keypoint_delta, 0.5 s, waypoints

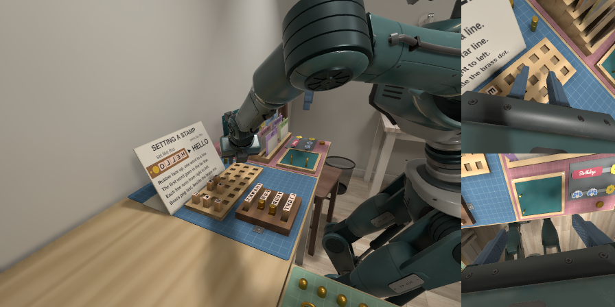R 273 156 791, 0 100 0, 38 0 92, 110. L 19 311 654, -6 76 65, 99 -5 14, 32. Base. Camera 387, 0 40 91, 100 1 0

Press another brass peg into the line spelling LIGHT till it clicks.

R500500500500500500500500500 L492495637446524476452519433 B500500500
